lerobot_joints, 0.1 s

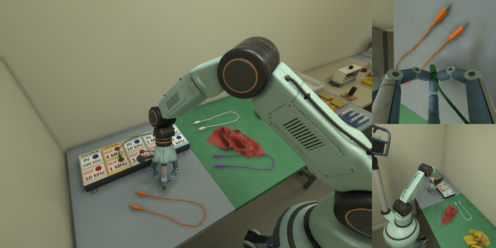R joints -1 43 90 26 61 36, 459 110 43, -31 38 -87, 55 -68 -49, 7, tips 0 -15 132, 13 7 132, -4 1 131. Torso joints 273. Base. Camera 182 381 671, 43 -62 -66, -82 -58 1
{"j1.pos": -1.5, "j2.pos": 42.9, "j3.pos": 89.7, "j4.pos": 26.0, "j5.pos": 61.0, "j6.pos": 35.5, "grip.pos": 5, "thumb_x.pos": 0.0, "thumb_y.pos": -15.3, "thumb_z.pos": 131.7, "index_x.pos": 13.3, "index_y.pos": 6.9, "index_z.pos": 131.8, "middle_x.pos": -4.0, "middle_y.pos": 1.3, "middle_z.pos": 131.3, "t1.pos": 273.2, "forward.pos": 0.0, "left.pos": 0.0, "turn_left.pos": 0.0}

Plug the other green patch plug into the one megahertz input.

{"j1.pos": -1.5, "j2.pos": 42.7, "j3.pos": 89.7, "j4.pos": 25.9, "j5.pos": 61.2, "j6.pos": 35.6, "grip.pos": 0, "thumb_x.pos": 0.0, "thumb_y.pos": -9.3, "thumb_z.pos": 127.7, "index_x.pos": 3.3, "index_y.pos": 1.9, "index_z.pos": 124.8, "middle_x.pos": 5.0, "middle_y.pos": -2.7, "middle_z.pos": 124.3, "t1.pos": 273.2, "forward.pos": 0.0, "left.pos": 0.0, "turn_left.pos": 0.0}
